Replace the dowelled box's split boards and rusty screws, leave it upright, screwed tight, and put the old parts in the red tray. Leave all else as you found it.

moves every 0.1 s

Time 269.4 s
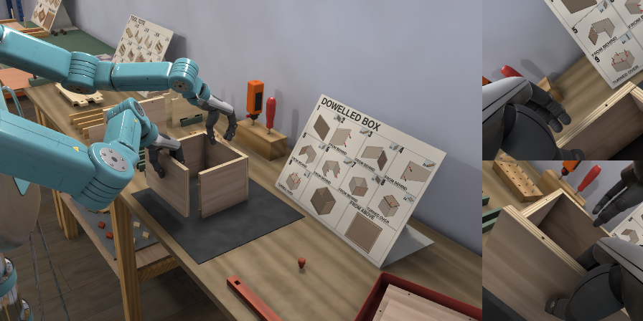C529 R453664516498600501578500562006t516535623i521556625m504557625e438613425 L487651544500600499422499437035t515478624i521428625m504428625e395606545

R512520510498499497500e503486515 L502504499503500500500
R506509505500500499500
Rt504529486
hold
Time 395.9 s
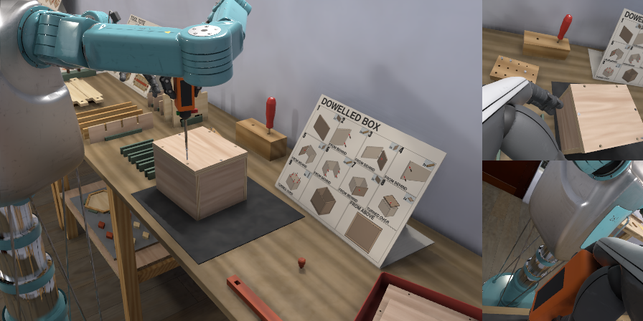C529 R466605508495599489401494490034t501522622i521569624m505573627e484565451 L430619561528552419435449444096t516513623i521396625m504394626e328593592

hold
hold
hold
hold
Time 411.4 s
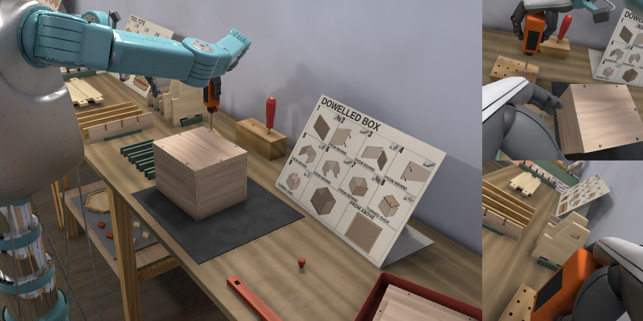C529 R476641605484599500465494593033t500522622i521568624m506573627e473589516 L430618561528552419435449444096t516513623i521396625m504394626e328593592

hold
hold
hold
hold
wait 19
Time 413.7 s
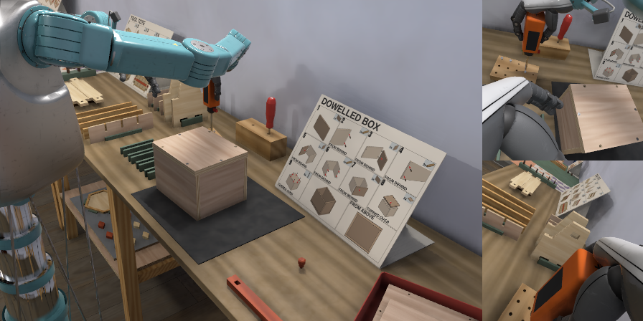C529 R476641605484599500465494593033t500522622i521568624m506573627e473589516 L430619561528552419435449444096t516513623i521396625m504394626e328593592

hold
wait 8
R500501499
R501503499500500499500
R501504500
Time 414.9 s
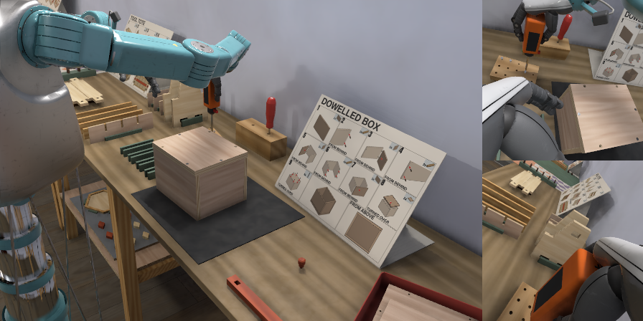C529 R476642605485599500465495593033t500522622i521568624m506573627e473589516 L430619561528552419435449444096t516513623i521396625m504394626e328593592

R500504500
R500505500
R500504500
R500502501
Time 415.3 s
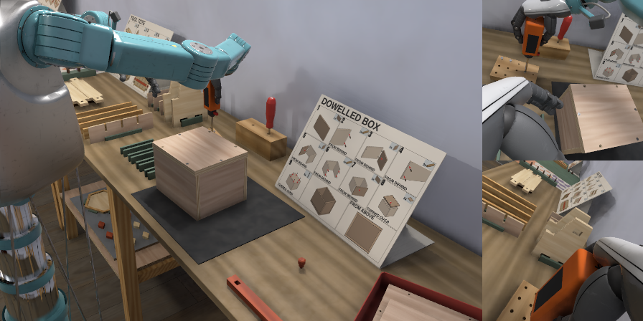C529 R476644605485599500465495593033t500522622i521568624m506573627e473590516 L430619561528552419435449444096t516513623i521396625m504394626e328593592

R500501501
R499501499
R499501498
R501501498
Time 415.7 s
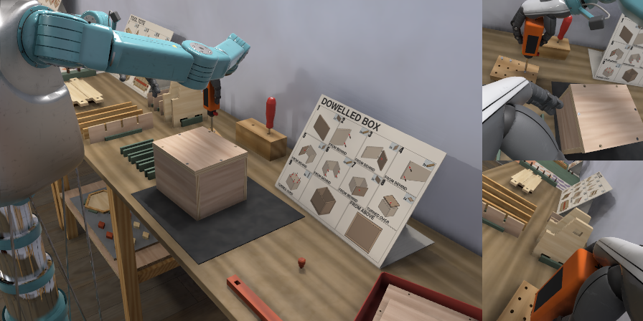C529 R476644605485599500465495593033t500522622i521568624m506573627e473590516 L430618561528552419435449444096t516513623i521396625m504394626e328593592

R502501499
hold
R500502500
R499504500
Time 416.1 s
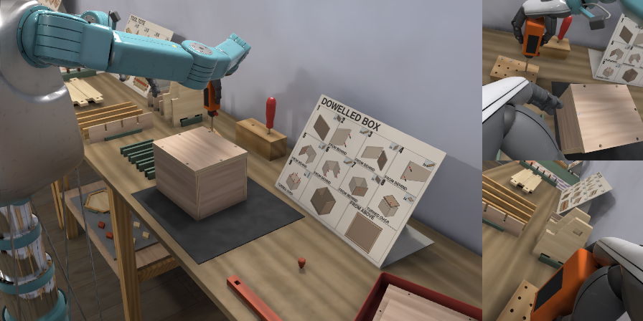C529 R476644605485599500465494593034t501522622i521568624m506573627e473590516 L430618561528552419435449444096t516513623i521396625m504394626e328593592

R500505500
R500505500500500500500
hold
R500501500
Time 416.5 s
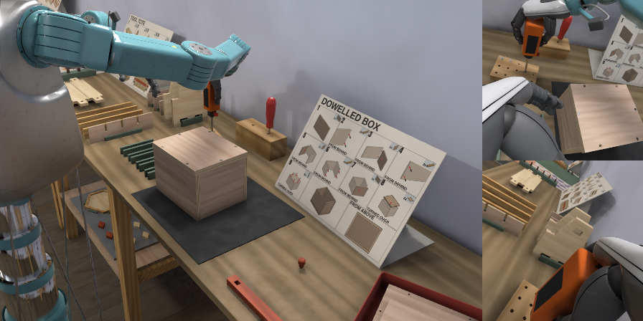C529 R476645605485599500465494593034t501522622i521568624m506573627e473590516 L430619561528552419435449444096t516513623i521396625m504394626e328593592

R500494500
R500489500
R500484500
R500478500
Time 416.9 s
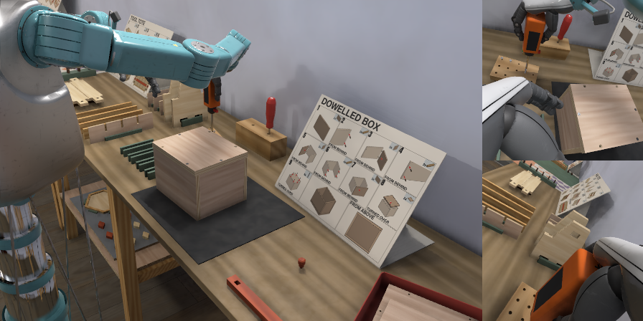C529 R476641604485599500465495593034t501522622i521568624m506573627e474589515 L430618561528552419435449444096t516513623i521396625m504394626e328593592

R500475500
R500481500
hold
hold
hold
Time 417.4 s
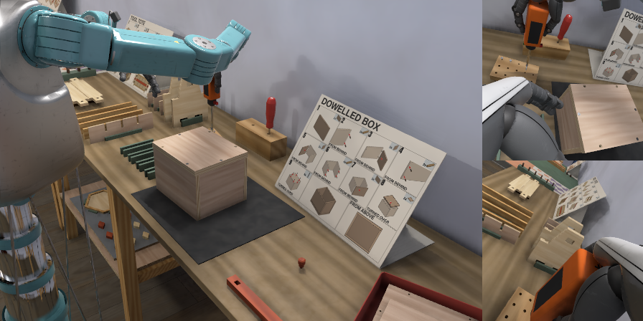C529 R476635604485599500465494593034t501522622i521568624m506573627e475586515 L430619561528552419435449444096t516513623i521396625m504394626e328593592

hold
hold
hold
hold
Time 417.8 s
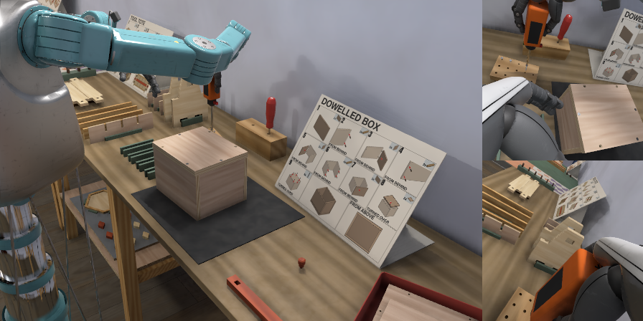C529 R476635604485599500465494593034t501522622i521568624m506573627e475586515 L430619561528552419435449444096t516513623i521396625m504394626e328593592

hold
hold
hold
hold
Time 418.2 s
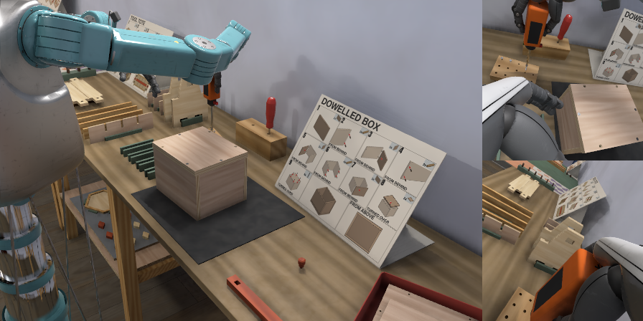C529 R476635604485599500465494593034t501522622i521568624m506573627e475586515 L430619561528552419435449444096t516513623i521396625m504394626e328593592

hold
hold
hold
hold
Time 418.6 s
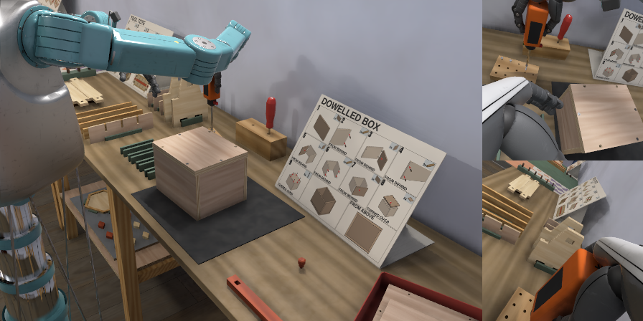C529 R476635604485599500465494593034t501522622i521568624m506573627e475586515 L430619561528552419435449444096t516513623i521396625m504394626e328593592

hold
hold
hold
Rt509534489
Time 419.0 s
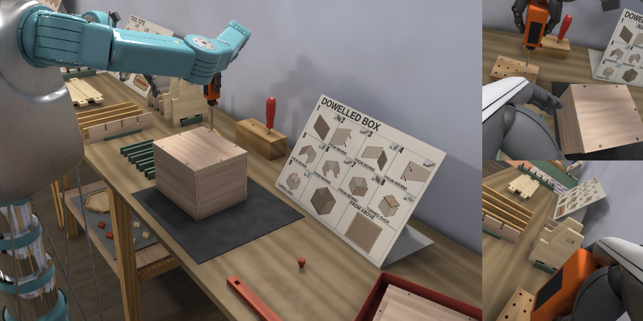C529 R476635604485599500465494593034t501522622i521568624m506573627e475586515 L430619561528552419435449444096t516513623i521396625m504394626e328593592

hold
hold
hold
hold
hold
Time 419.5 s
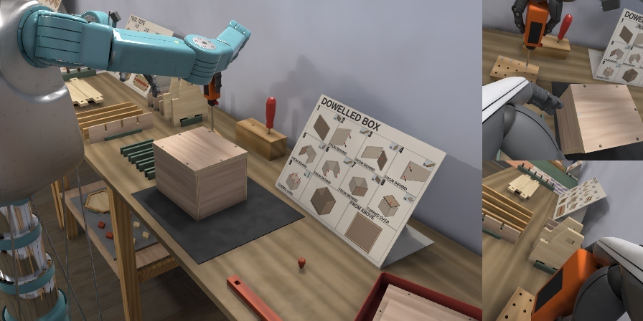C529 R476635604485599500465494593033t499522622i521568624m506573627e475586515 L430619561528552419435449444096t516513623i521396625m504394626e328593592

hold
hold
Rt511534490i500484494
hold
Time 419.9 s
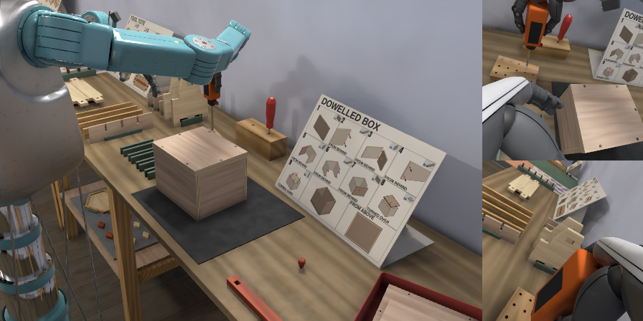C529 R476635604485599500465494593033t500522622i522568624m506573627e475586515 L430619561528552419435449444096t516513623i521396625m504394626e328593592

hold
hold
R500484483500496500500e512492483
R501469466500492500500e521487467
